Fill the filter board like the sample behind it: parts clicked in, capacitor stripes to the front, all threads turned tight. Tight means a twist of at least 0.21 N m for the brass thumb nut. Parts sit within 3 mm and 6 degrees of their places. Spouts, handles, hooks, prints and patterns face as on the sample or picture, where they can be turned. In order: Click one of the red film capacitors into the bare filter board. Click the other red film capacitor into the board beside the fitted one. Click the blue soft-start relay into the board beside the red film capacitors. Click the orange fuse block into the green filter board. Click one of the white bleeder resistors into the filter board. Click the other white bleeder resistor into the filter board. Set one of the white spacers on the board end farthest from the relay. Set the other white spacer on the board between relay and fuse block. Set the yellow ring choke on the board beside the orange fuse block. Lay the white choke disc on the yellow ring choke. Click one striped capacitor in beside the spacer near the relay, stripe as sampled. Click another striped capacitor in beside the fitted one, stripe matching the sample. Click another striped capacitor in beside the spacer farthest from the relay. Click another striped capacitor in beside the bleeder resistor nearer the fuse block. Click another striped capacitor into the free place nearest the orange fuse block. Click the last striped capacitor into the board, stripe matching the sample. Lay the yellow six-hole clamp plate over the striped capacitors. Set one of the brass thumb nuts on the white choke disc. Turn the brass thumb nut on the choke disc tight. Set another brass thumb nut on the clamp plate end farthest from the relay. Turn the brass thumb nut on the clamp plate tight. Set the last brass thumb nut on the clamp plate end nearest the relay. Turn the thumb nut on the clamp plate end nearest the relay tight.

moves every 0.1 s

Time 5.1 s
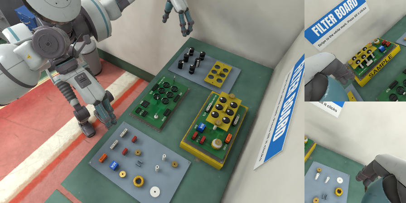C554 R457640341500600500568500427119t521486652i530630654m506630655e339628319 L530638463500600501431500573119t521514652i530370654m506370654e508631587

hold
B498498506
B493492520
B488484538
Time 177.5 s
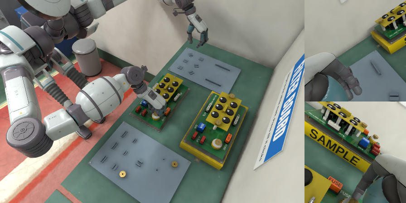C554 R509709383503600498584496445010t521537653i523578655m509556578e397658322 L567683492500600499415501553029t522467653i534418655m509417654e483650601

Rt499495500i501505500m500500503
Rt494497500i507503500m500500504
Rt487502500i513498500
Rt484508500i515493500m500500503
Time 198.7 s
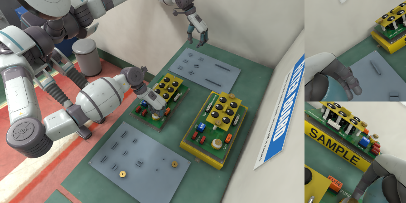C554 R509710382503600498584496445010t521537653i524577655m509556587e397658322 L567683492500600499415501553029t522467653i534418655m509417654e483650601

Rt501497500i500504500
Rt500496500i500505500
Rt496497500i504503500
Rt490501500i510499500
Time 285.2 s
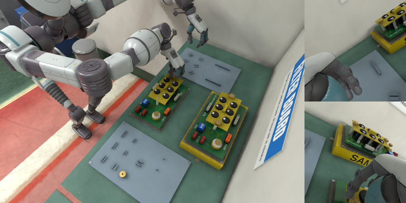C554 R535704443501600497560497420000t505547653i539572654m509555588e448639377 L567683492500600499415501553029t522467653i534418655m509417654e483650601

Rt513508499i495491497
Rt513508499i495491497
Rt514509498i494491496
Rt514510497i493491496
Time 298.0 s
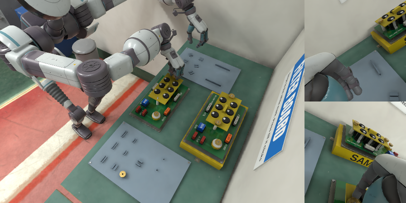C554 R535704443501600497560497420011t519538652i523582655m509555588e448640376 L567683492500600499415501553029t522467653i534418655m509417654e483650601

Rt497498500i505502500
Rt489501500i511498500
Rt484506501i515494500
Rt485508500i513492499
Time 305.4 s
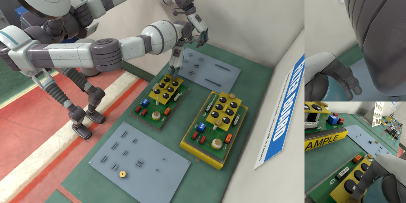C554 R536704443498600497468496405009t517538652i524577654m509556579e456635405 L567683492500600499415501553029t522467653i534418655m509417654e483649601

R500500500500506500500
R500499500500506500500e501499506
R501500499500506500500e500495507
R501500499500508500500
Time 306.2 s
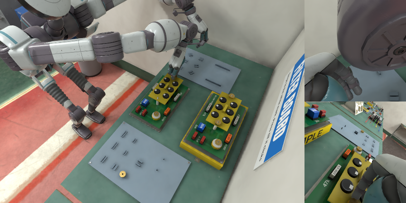C554 R536704443497600498446497416009t518538653i524578654m509556579e457631412 L567684492500600499415501553029t522467653i534418655m509417654e483649601

R500500499500500500500e501500501
hold
Rt514524492 L500501500
hold
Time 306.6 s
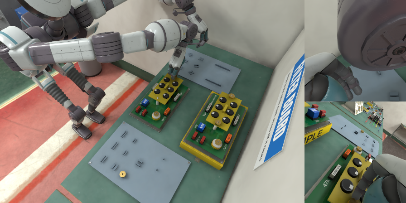C554 R536704443497600498447497415009t519537653i524578654m509556579e457631412 L567683492500600499415501553029t522467653i534418655m509417654e483650601

hold
R500499500t513521493i502484495
R500496499t506510498i500493498
R499485498500500500500t499500500i500499500
R497474494500497500500t500499500i500501500e495482494
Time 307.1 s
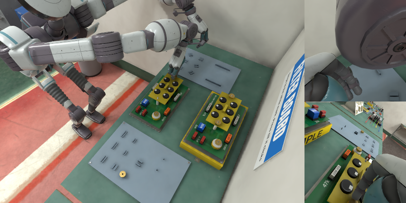C554 R536702443497600498448497415010t519537653i524577654m509556579e456630412 L568684492500600499415501553029t522467653i534418655m509417654e483650601

R489473479500491500500e488478470
R481481464500486500500t501494500i499507500m500501504e482486444
R478489454501483500500t501491500i498510500m500500507e479494433
R477495452501482501500t502491501i499510501m500500507e476501433
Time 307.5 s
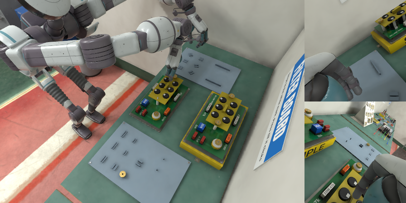C554 R529693430498600497465497407017t520532653i523584654m509556583e450623392 L567684492500600499415501553029t522467653i534418655m509417654e483649601

R477498453500482501500i499505501m500500507e473504436
R477499455500483500500m500499506e469498442
R477499455500483500500m500499505e466492448
R476500454500483500500m500499503e462491450
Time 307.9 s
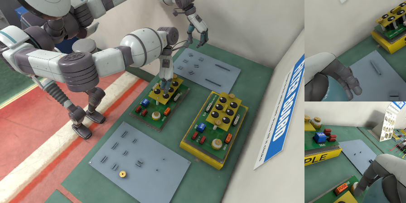C554 R519693409499600497491497400026t521526654i522589655m509555591e437622366 L567684492500600499415501553029t522467653i534418655m509417654e483649601

R476499453500483501500e458491451
R477500453500482501500m500499501e456494453
R477500453500482500500e453498454
R476500453501483500500e450500456
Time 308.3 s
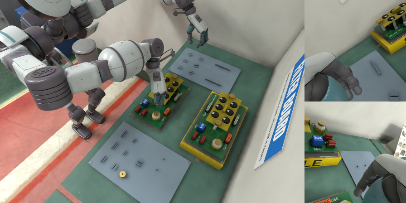C554 R510692389500600497518497402025t521526654i522589655m509554593e419620345 L567684492500600499415501553029t522467653i534418655m509417654e483650601

R476499453501483500500e447500459
R477500454500482500500e446503462
R477500454500482500500e444505465
R477500453501483500500e441508467
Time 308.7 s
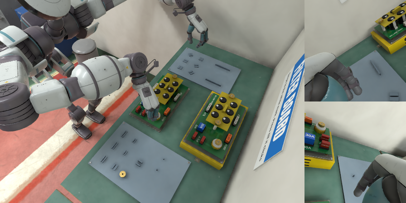C554 R500692369500600497544497410025t521526654i522589655m509554593e395621328 L567683492500600499415501553029t522467653i534418655m509417654e483649601

R476500453501483500500e439511470
R476500453500483500500e440514474
R477500453500482499500e440516478
R477500453501482499500e440516482
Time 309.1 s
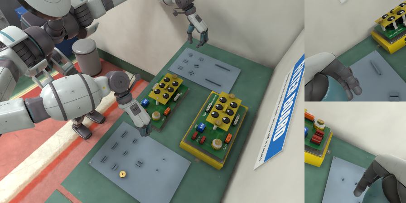C554 R490692348501600497566497425025t521526654i522589655m509554593e370626316 L567684492500600499415501553029t522467653i534418655m509417654e483649601

R476501453501483500500e442515486
R476502454501483500500e447517490
R477506454500482500500e449520492
R477511454500482500500e454519495
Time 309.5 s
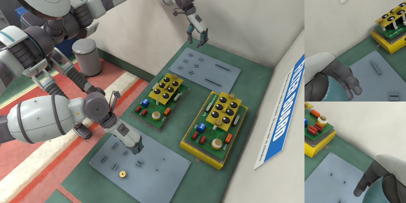C554 R480694328501600498583498445025t521526654i522589655m509554593e346634311 L567684492500600499415501553029t522467653i534418655m509417654e483650601

R479517457501483500500
R481524462501483500500
R486530472500485499500
R491532482500487499500
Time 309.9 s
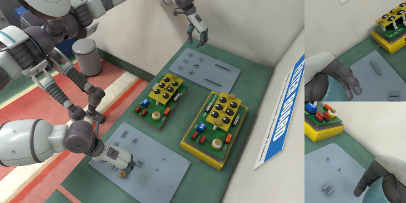C554 R472703312502600499594498467025t521526654i522589655m509554593e332642310 L567683492500600499415501553029t522467653i534418655m509417654e483649601

R496530492500490500500e495511499
R499524497500494500500e500505500
R500513499
hold
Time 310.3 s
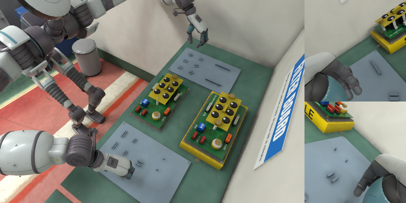C554 R472713309502600499597498477025t521526654i522589655m509554593e331646309 L567684492500600499415501553029t522467653i534418655m509417654e483649601

R500499501500500500500
hold
R500501500t500504500i500497500
R500507500t501507500i501494500
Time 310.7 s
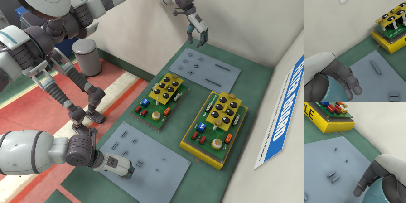C554 R471713309502600499597498477024t521527654i522588655m509554593e331646309 L567684492500600499415501553029t522467653i534418655m509417654e483649601

R499512499t500506500i501494500
R499513499500499500500t500506500i501494500
R500511500t500505500i501494500
R500508500t500505500i500494500
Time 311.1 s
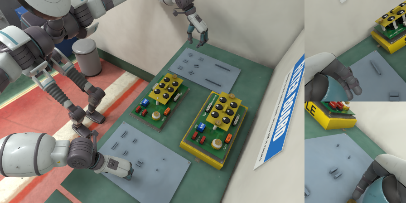C554 R471718309502600499597498478012t522535654i523581655m509554593e332648309 L567684492500600499415501553029t522467653i534418655m509417654e483649601

R500505500t500505500i500494500
R500503500t500506498i500494498m500500499
Rt501512496i502489496m500500496
Rt502517494i503484494
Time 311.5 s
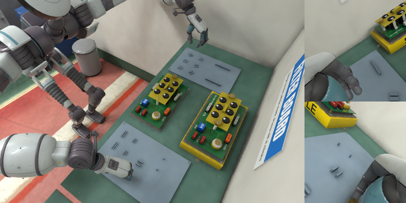C554 R471719309502600499597498478009t521537653i523578655m509554591e332648309 L567684492500600499415501553029t522467653i534418655m509417654e483649601

Rm500500496
Rm500500496
Rm500500496
R500498500m500500496
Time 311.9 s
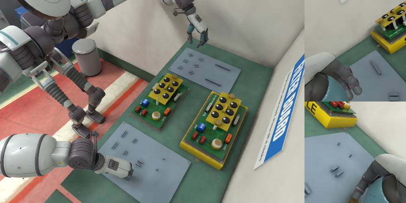C554 R471720309502600499597498478009t521537653i524578654m509554586e332648309 L567684492500600499415501553029t522467653i534418655m509417654e483649601

R500485501
R501470503t503516496m500500496e498489501 Le500501500
R504458508e501483502
R507452515i502485496m500500497 Le500500500
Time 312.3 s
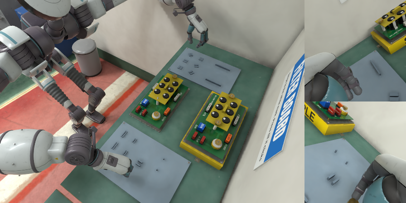C554 R472711310502600499597498478009t521537653i524578654m509554582e331644309 L567683492500600499415501553029t522467653i534418655m509417654e483650601

R511456525m500501498
R516463534
R518476541
R520482545500499500500
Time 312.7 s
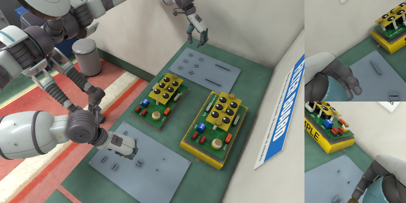C554 R478693325502600499597498478009t521538653i524578655m509555579e338637310 L567684492500600499415501553029t522467653i534418655m509417654e483649601

R521490547
R521495548e531487503
R521499549500499500500e535486505
R522499549e537488506
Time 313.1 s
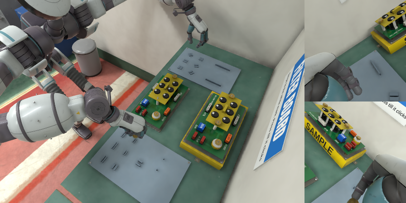C554 R486690345502600499598498479009t521538653i524578655m509555579e351632312 L567683492500600499415501553029t522467653i534418655m509417654e483649601

R521501549e538490507
R521500549e537489508 L500500500
R521500549e539489510
R521500548500499500500t504516496i502484495m500501499e542490513
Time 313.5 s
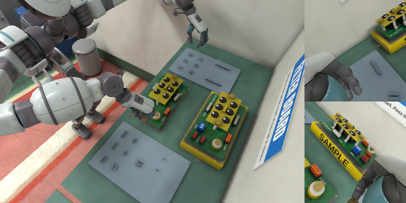C554 R494690364502600499598498479009t521538653i524578655m509555579e368627316 L567684492500600499415501553029t522467653i534418655m509417654e483650601

R522500549e540491513
R522501549e542491516
R521502548e542492518
R520504547500499499500e541495519
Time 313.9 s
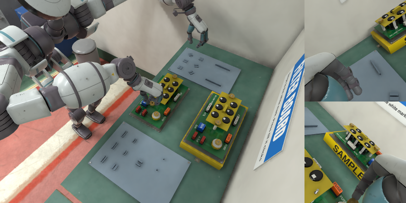C554 R504691388502600499598498480010t522537653i523578655m509556578e387623323 L567684492500600499415501553029t522467653i534418655m509417654e483650601

R518508542e538498519
R515511535e530500515
R509516522
R504517511
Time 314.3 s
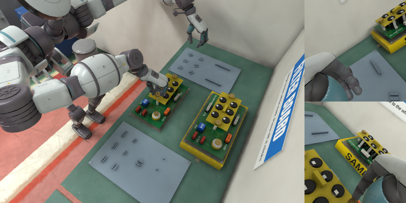C554 R511695403502600499598498481010t522537653i523578655m509556578e400623330 L567684492500600499415501553029t522467653i534418655m509417654e483650601

R501511503
R500504501
hold
hold
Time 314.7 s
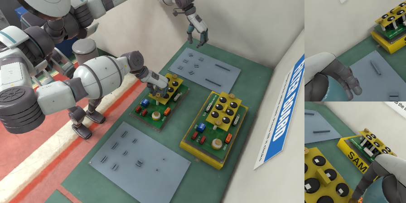C554 R511698404503600499598497481010t522537653i523578655m509556578e401625330 L567684492500600499415501553029t522467653i534418655m509417654e483650601

hold
R500502499
R499504499500500499500
R499505500
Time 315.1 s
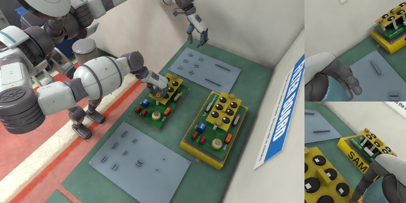C554 R511699404503600499598497481010t522537653i523578655m509556578e401626330 L567684492500600499415501553029t522467653i534418655m509417654e483650601

R500505500
R500505500
R500506500
R500506500
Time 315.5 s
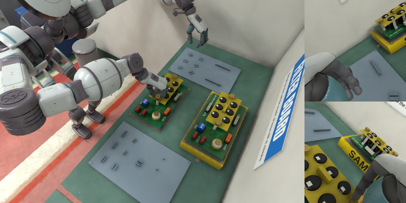C554 R511701404503600499598496481010t522537653i523578655m509556578e402627329 L567684492500600499415501553029t522467653i534418655m509417654e483650601

R500505500
R500505500
R500500500
hold
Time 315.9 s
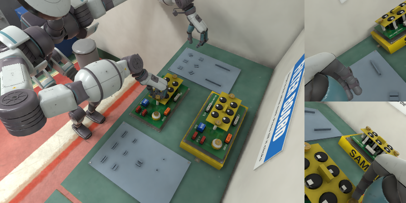C554 R511703404504600499598496481010t522537653i523578655m509556578e402628329 L567684492500600499415501553029t522467653i534418655m509417654e483650601

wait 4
Rt502516496
Rt501506498i501494498m500500502
Rt500496500i500505500m500500503
Rt497496500i502504500m500500503
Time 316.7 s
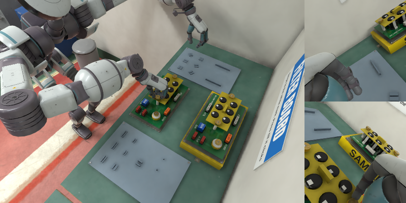C554 R511703404503600499598496481012t522536653i523579655m509556580e402628329 L567684492500600499415501553029t522467653i534418655m509417654e483650601

Rt491498500i508502500m500500503
Rt486503500i514496500m500500503
Rt485508500i515492500
Rt490509500i509492500m500500502
